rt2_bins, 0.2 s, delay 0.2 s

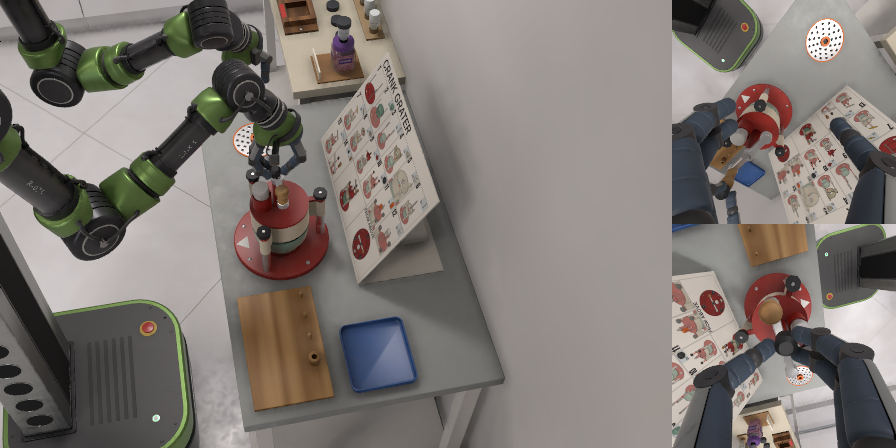R 518 -32 296, -7 1 -100, -99 15 7, 13, tips 0 -16 145, 12 15 146, -12 13 145. L 488 158 321, -2 0 -100, 79 61 -1, 94, tips 0 56 146, 12 -55 147, -12 -55 147. Base. Camera 407 -1062 1570, 13 56 -82, 98 -20 2

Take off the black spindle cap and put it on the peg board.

0 119 94 121 127 128 123 255 128 128 128 128 129 128 128 129 129 135 102 122 128 128 101 131 128 123 128 128 133 128 128 133 128 128 128 128
